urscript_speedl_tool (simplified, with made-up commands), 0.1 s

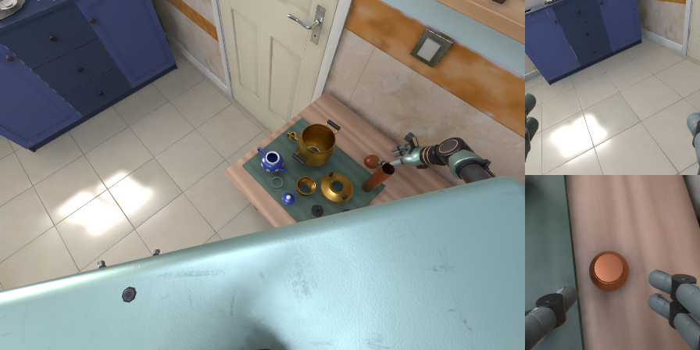R 479 776 418, -27 87 41, 81 -2 58, 62, tips 0 -40 146, 12 39 147, -12 40 147. L -409 763 52, -40 42 82, 91 30 29, 126, tips 0 75 145, 12 -74 147, -12 -74 147. Base. Camera 867, 0 91 41, 100 0 0

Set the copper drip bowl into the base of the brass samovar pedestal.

right: speedl(in_tool([0.018, -0.008, 0.043, -0.17, 0.22, 0.10]), a=5)
right: rq_move(128)
right: set_thumb([0.000, 0.000, 0.000])
right: set_index([0.000, 0.000, 0.000])
right: set_middle([0.000, 0.000, 0.000])
left: speedl(in_tool([0.000, 0.000, 0.000, 0.00, 0.00, 0.00]), a=5)
left: rq_move(0)
left: set_thumb([0.000, 0.000, 0.000])
left: set_index([0.000, 0.000, 0.000])
left: set_middle([0.000, 0.000, 0.000])
set_base([0.000, 0.000, 0.00])
